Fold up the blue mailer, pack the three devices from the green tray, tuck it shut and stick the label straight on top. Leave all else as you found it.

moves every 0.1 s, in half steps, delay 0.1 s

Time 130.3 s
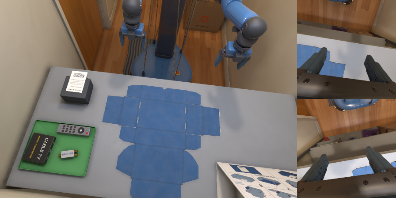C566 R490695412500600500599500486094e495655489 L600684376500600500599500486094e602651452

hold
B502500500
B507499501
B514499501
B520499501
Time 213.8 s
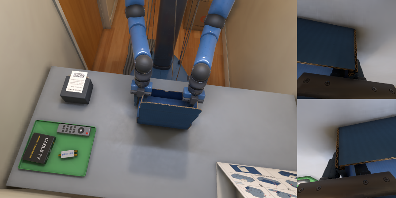C566 R499720341495591459599500487041e492672444 L559722333496592460599499487014e589672431

L501536499
L501540499499500501508
L501544499
L500546497
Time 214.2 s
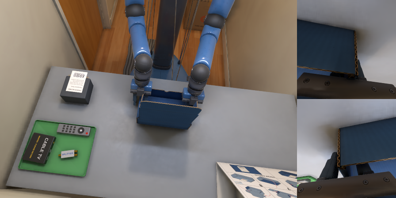C566 R499720342495591459599500487041e492672444 L559723333495592462599500487014e589671430

L500546497
hold
hold
hold
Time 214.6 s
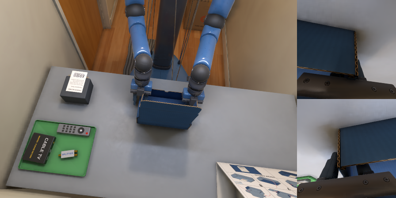C566 R499720342495591459599500487041e492672444 L559723333495592462599500487014e589671429

hold
R500506489
R498508484
hold
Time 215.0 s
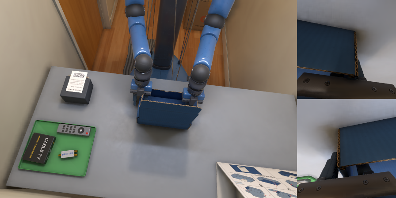C566 R499721341495591459599500487041e492672443 L559723333495592462599500487014e589671429

hold
hold
L501546496494500500526
hold
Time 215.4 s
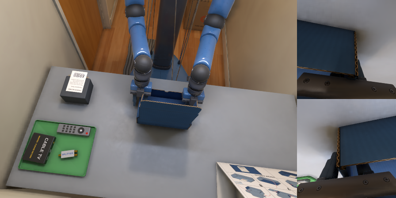C566 R499720341495591459599500487041e492672443 L559723333495592462599500487014e588671429

hold
hold
hold
hold
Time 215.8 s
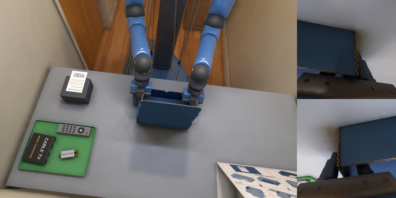C566 R499720341495591459599500487041e492672443 L558723333495593463599500487040e588671429

L501540496
L501524496
L501504496492500500500
L500484494489500500500
L500470494489500500500
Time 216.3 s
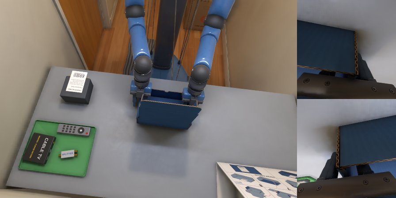C566 R499721340495591459599500487041e492672443 L558722333495592462599500487040e589672431

L500476500
hold
hold
hold
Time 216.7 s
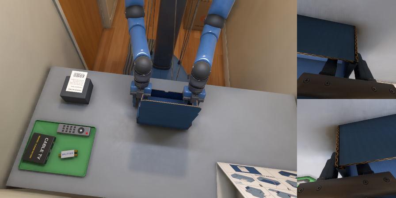C566 R499721340495591459599500487041e492672443 L559718333495591458599500487040e589672432

R500468500492500500500 L500462497490500502500
R501434501484500502500 L503422497482500502500
R501422504486500503500 L510410504484500502500
R502424507490500502500 L520420508
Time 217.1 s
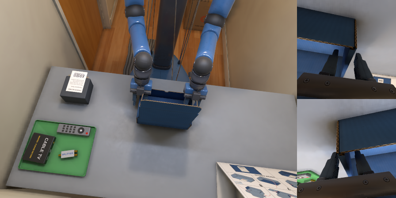C566 R499711340494588453599500487041e492672446 L559708332494587451599500487040e590673435

R503436517489500500500 L547448512493500502500
R508452530486500500500 L574478516487500502500
R513468546480500503500 L587494523487500502500
R515482556476502505500 L588494524486500500500
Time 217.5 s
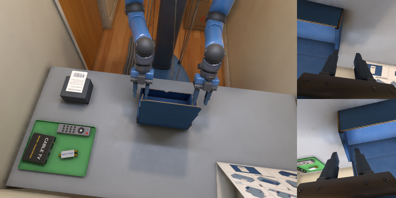C566 R501698346493581442599500488041e491674456 L574698336492582444599500487040e595674444

R508492538484500502500 L588492524484500502500
R502498513494500500500 L581492523487500502500
L548498511493498499500
R500504497500500500500 L514502500
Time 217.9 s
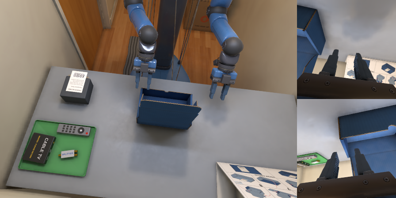C566 R502696352492577436599500487041e489674463 L590696341491577437599500487040e596674454

L500502497
L497502500500500500500
L499500501
hold
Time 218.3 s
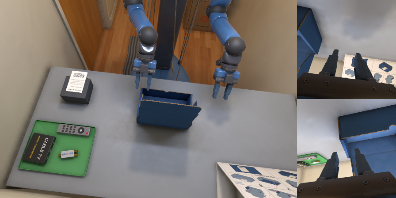C566 R502697351492577436599500487041e489674463 L590696340492577436599500487040e596674454

hold
R500500500 L500500500
R500498503 L500500500
R502496507 L500500503
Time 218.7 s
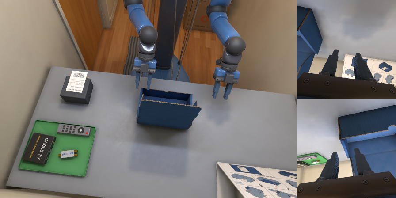C566 R502696352492577436599500487041e489674464 L590696340492577436599500487040e596674454

hold
hold
hold
hold
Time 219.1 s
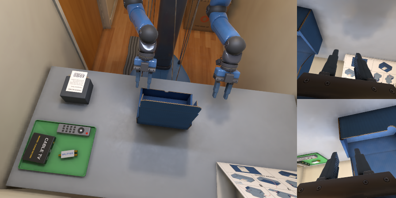C566 R502696353492577436599500487041e489674464 L590696341492577436599500487040e596674454

B500499500
B501492504
R499500501 B503479509
B504465515
